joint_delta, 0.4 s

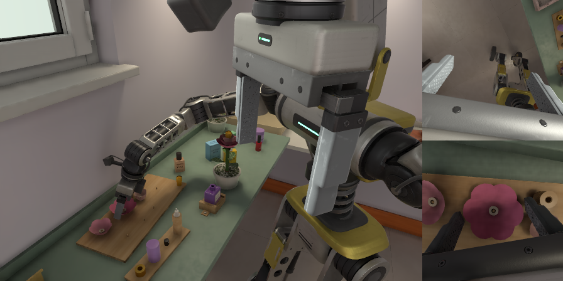R joints 60 49 -73 89 -128 75 67, 535 -302 41, 31 -14 -94, -43 -90 0, 91. L joints -21 145 46 73 138 -111 25, 397 282 517, 0 0 -100, 0 -100 0, 110. Torso joints 464. Base. Camera 536 471 655, -32 -82 -46, -93 36 1

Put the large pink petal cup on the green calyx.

R499501500500501497495497 B500500500
